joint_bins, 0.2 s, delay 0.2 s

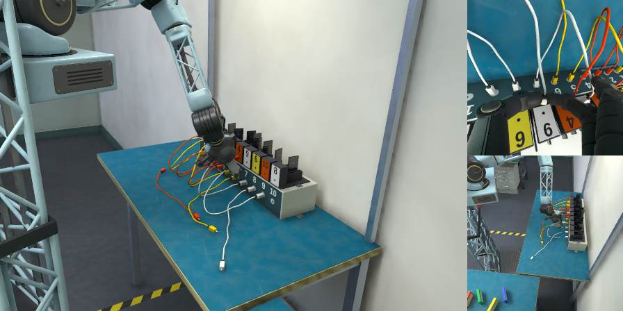R joints -20 80 -31 117 -26 -58 -22, 677 -71 921, 59 9 -80, 27 91 31, 6, tips 0 -17 159, 30 95 177, 0 13 161, -30 95 176. Torso joints 842. Camera -370 -868 1493, 74 56 -37, 61 -79 4

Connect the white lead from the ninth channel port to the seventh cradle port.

130 127 127 125 125 131 130 0 128 128 128 128 128 128 128 128 128 128 128 128 128
